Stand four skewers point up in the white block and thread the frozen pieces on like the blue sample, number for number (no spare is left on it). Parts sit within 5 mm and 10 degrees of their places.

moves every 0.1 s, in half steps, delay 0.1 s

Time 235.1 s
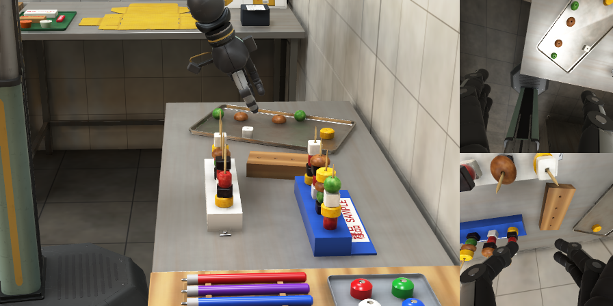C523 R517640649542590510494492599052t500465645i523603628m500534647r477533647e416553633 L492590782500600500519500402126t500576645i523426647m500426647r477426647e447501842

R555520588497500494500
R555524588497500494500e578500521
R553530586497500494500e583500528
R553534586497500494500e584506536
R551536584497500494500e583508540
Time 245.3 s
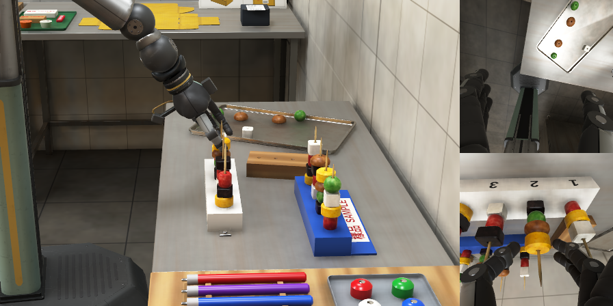C523 R497660634553585508487499599046t500467644i523603628m500531647r477533647e397554631 L492590782500600500519500402126t500576645i523426647m500426647r477426647e448501842

R473426508500498500500e447492505
R485412522500494500500e455496506
R504414541500492500500
R522432558500490500500
R538454576500488500500
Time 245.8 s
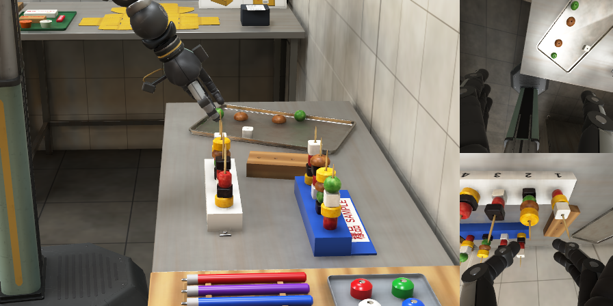C523 R493641638553584510484499599046t500467645i523603628m500531647r477533647e385552632 L492590782500600500519500402126t500576645i523426647m500426647r477426647e448501842

R544472589500486500500
R546488595500484500500
R545498599500482500500
R545506599500482500500
R545512597500480500500
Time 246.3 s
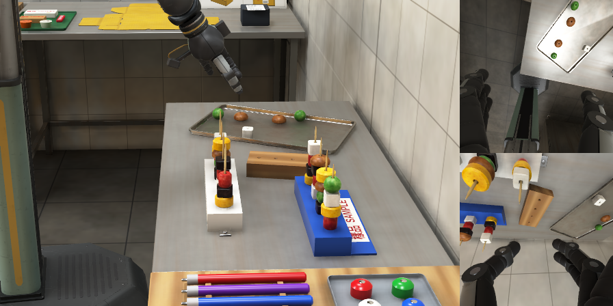C523 R505635662551585516471499596046t500467645i523603628m500531647r477533647e399551631 L492590782500600500519500402126t500576645i523426647m500426647r477426647e448501842

R544520595500480500500
R546526595500480498500
R544532591500480498500
R542536591500478500500
R540536588500480500500
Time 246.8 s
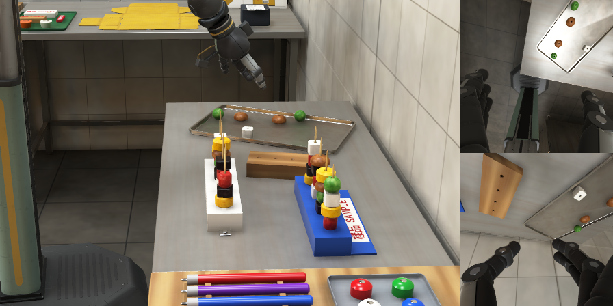C523 R518642687547584526453499589046t500467645i523603628m500531647r477533647e422553634 L492590782500600500519500402126t500576645i523426647m500426647r477426647e448501842

R542538591500480498500e594514539
R542538589498480498500e594510547
R542534589498480498500
R540536590500482500500
R542536591500482500500
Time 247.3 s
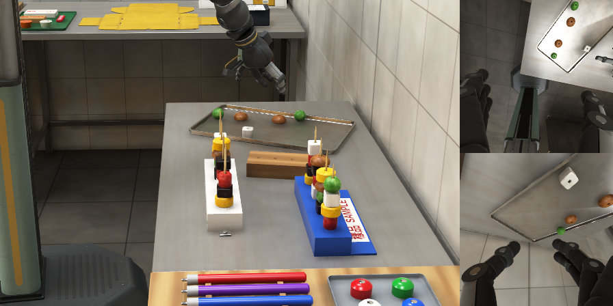C523 R530653711542585534437500578046t500467645i523603628m500531647r477533647e447557646 L492590782500600500519500402126t500576645i523426647m500426647r477426647e448501842

R542536591500482500500
R542536589500484500500
R542538591500486498500
R540536590500488498500
R539536586498490500500e558526591
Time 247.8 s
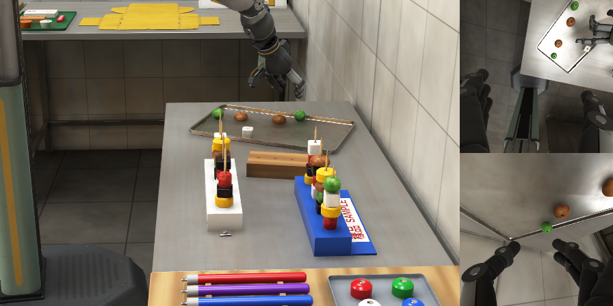C523 R542664736535585540426499567046t500467645i523603628m500531647r477533647e466564664 L492590782500600500519500402126t500576645i523426647m500426647r477426647e447501842

R536534578498492500500
R528534562500496498500
R515530538
R506516517
R499502504
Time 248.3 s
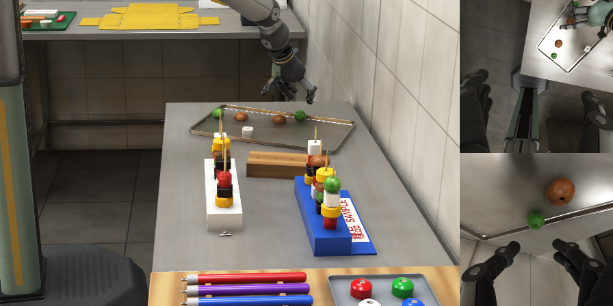C523 R551674754533585542422500562046t500467645i523603628m500531647r477533647e476571683 L492590783500600500519500402126t500576645i523426647m500426647r477426647e447501842

R498496500
hold
R498502502
R498524502
R498548500
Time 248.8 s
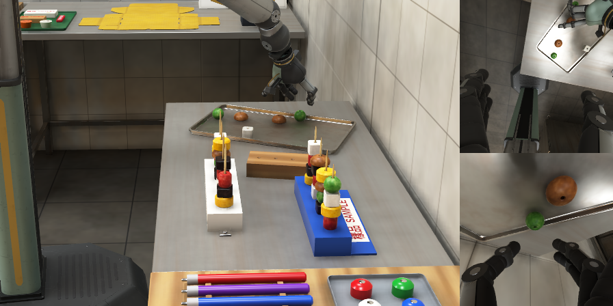C523 R551675755533584542422500563046t500467645i523603628m500531647r477533647e477572684 L492590782500600500519500402126t500576645i523426647m500426647r477426647e447501842

R498552500
R498540502
R496522501
hold
hold
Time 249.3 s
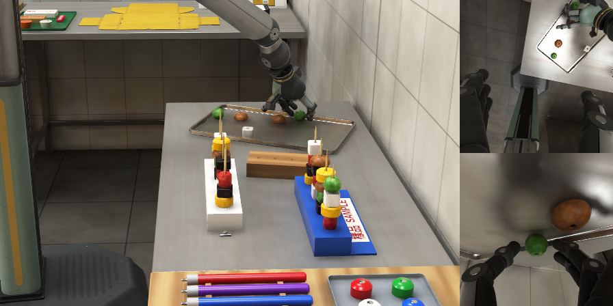C523 R551686755533584542422500562046t500467645i523603628m500531647r477533647e476579689 L492590782500600500519500402126t500576645i523426647m500426647r477426647e447501842

hold
R498498500
Rt500507500m500495500
hold
Rt500507500m500495500
Rt500506500m500495500
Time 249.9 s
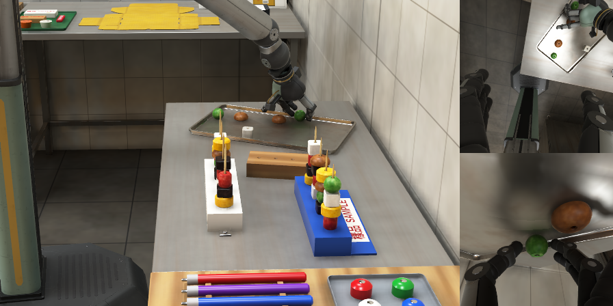C523 R551686755533584542422500563036t500473645i523603628m500527647r477533647e476579689 L492590782500600500519500402126t500576645i523426647m500426647r477426647e447501842

Rm500495500
hold
Rm500497500
Rt500504499m500495499
Rt500506498m500493498
hold
Rt500506497
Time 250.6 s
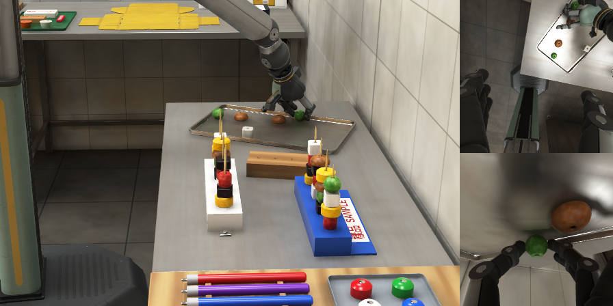C523 R551686755533584542422500563029t500476645i523603628m500523647r477533647e476579689 L492590782500600500519500402126t500576645i523426647m500426647r477426647e447501842

Rt500507497
hold
R498484502
R498464500
R491444489500502500500
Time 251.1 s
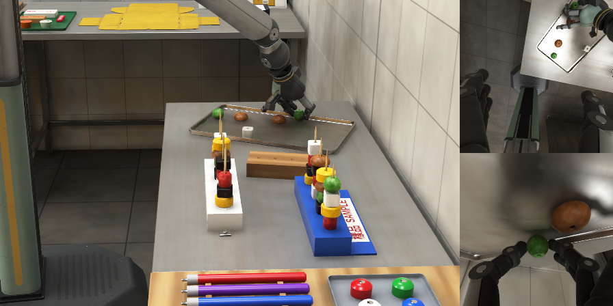C523 R551684755533584542422500563027t500479644i523603628m500523647r477533647e476577687 L492590782500600500519500402126t500576645i523426647m500426647r477426647e447501842

R480436471500504500500e492456453
R469436447500508500500
R457446430500514500500
R451456419500518500500
R449462414500518500500
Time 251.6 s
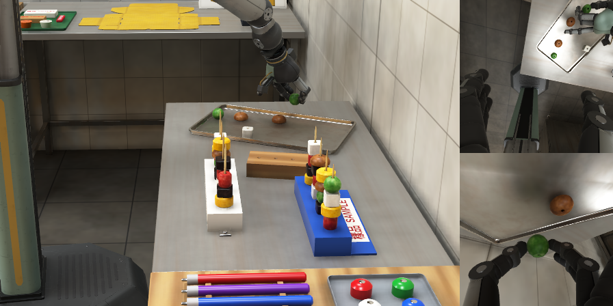C523 R544669741537584539428500569027t500479644i523603628m500524647r477533647e468566667 L492590782500600500519500402126t500576645i523426647m500426647r477426647e447501842

R449464412500520502500
R449466414500522502500
R449468414500524500500
R449468414500524500500
R449468414500526502500
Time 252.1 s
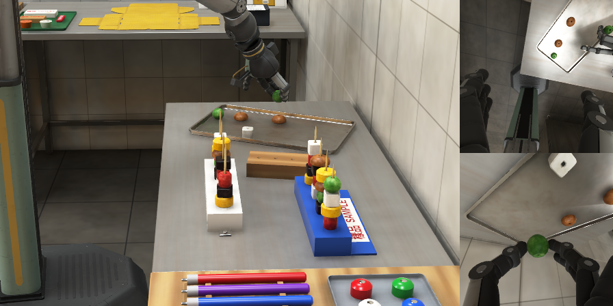C523 R531660717544585530443500582027t500479644i523603628m500524647r477533647e450560648 L492590782500600500519500402126t500576645i523426647m500426647r477426647e447501842

R451466413500526500500
R451466413500526500500
R449468414502526500500
R449466414500526500500
R449466414500524502500
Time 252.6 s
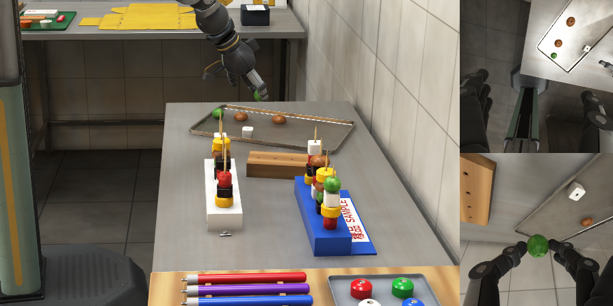C523 R519652695549585520463499593027t500479644i523603628m500524647r477533647e432556638 L492590782500600500519500402126t500576645i523426647m500426647r477426647e447501842

R451466415500524502500
R451466415500522500500
R449468412500522500500e411490488
R449468412500520500500e412496492
R453470419500516500500
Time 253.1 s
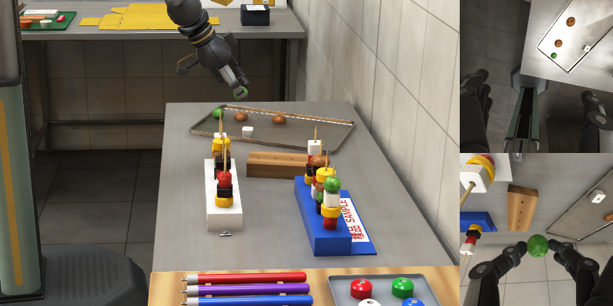C523 R506644671552585509484499599027t500479644i523603628m500524647r477533647e408551632 L492590782500600500519500402126t500576645i523426647m500426647r477426647e447501842

R456476425500512502500
R466488441500508502500
R477502461500504500500
R489508480
hold
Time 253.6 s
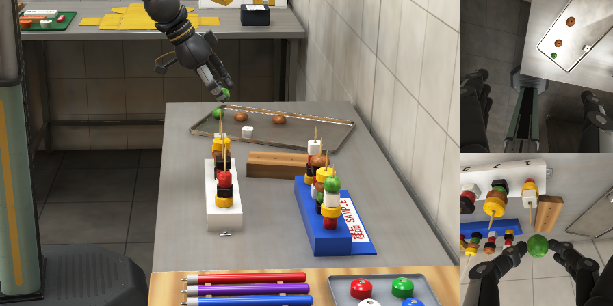C523 R496640652552585504494498600027t500479644i523603628m500524647r477533647e391549632 L492590782500600500519500402126t500576645i523426647m500426647r477426647e448501842

hold
hold
hold
hold
R498506500504500499500
R498514498508500499500
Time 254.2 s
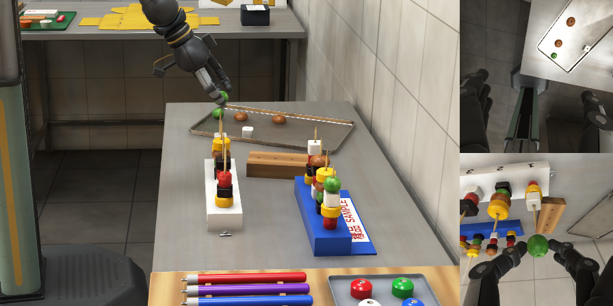C523 R496641652552585504494499600027t500479644i523603628m500524647r477533647e391549632 L492590782500600500519500402126t500576645i523426647m500426647r477426647e448501842

R496514499
R496510501
R498510502
R498510502
R497512504
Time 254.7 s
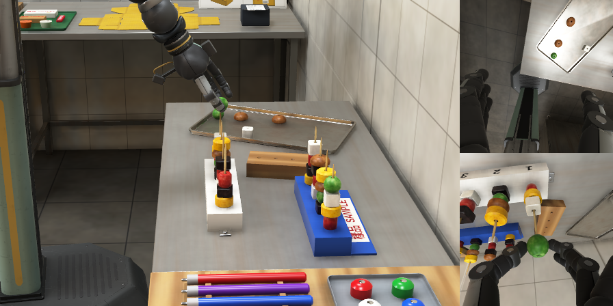C523 R496645652552585507494495600027t500479644i523603628m500524647r477533647e392549632 L492590782500600500519500402126t500576645i523426647m500426647r477426647e448501842

R496516501
R498526502
R498536502
R498540502e521510497
R496538501e518510498
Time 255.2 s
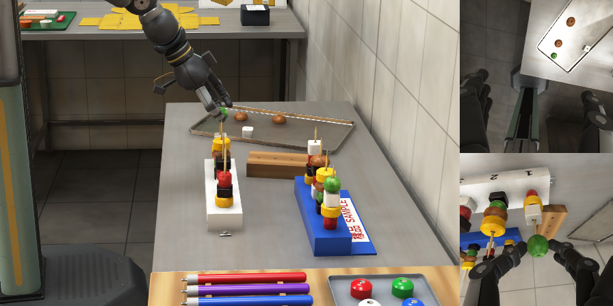C523 R496653652552585507494495600027t500479644i523603628m500524647r477533647e396551631 L492590782500600500519500402126t500576645i523426647m500426647r477426647e447501842

R498526502
R498514502
hold
R498498502
hold
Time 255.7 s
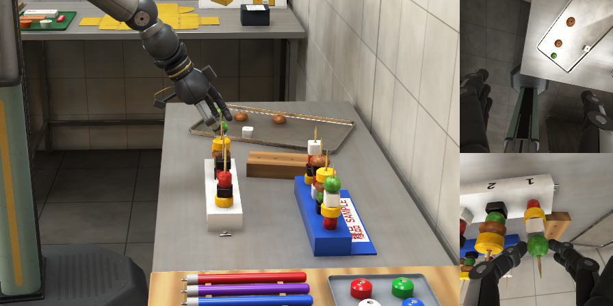C523 R496658652552585507494495600027t500479644i523603628m500524647r477533647e399551631 L492590782500600500519500402126t500576645i523426647m500426647r477426647e447501842

hold
Rt500494500m500504500
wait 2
Rt500493500m500504500
Rt500494501
Rt500496501
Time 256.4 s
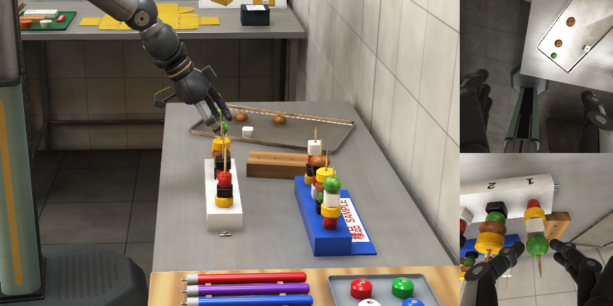C523 R496658652552585507494495600038t500472644i523603628m500528647r477533647e399551631 L492590782500600500519500402126t500576645i523426647m500426647r477426647e447501842

hold
hold
hold
R484476500
R474452500
R473430508500494500500
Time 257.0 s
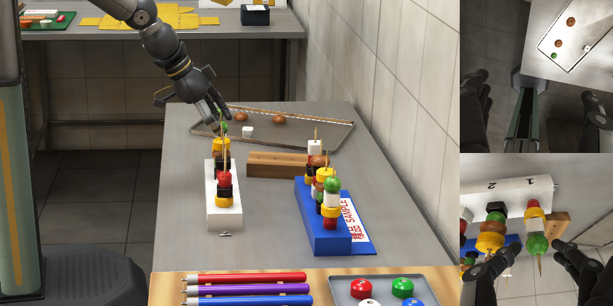C523 R495656652552585507494495600043t500469645i523603628m500530647r477533647e397551631 L492590782500600500519500402126t500576645i523426647m500426647r477426647e447501842

R479416519500488500500e451494505
R495422534500480500500e471496504
R510436548500470498500
R518458559500466500500
R524476564500466500500
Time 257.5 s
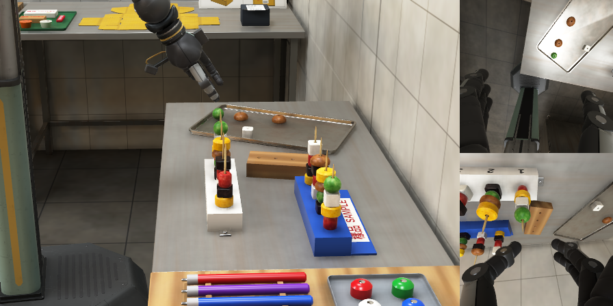C523 R493636660551584517476495597043t500469645i523603628m500530647r477533647e389548632 L492590782500600500519500402126t500576645i523426647m500426647r477426647e447501842

R522492564498466498500
R518500561498466498500
R516506557500466498500
R517514555500466498500
R517520551498466498500
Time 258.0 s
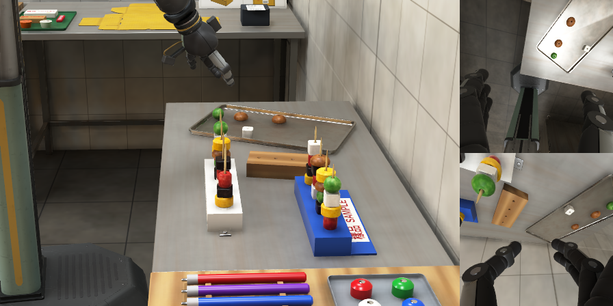C523 R498636675545584530449496586043t500469645i523603628m500530647r477533647e398549631 L492590782500600500519500402126t500576645i523426647m500426647r477426647e447501842

R517524551498466500500
R516528547498466500500
R514530544498466498500
R514532544500466498500
R512534544500466498500
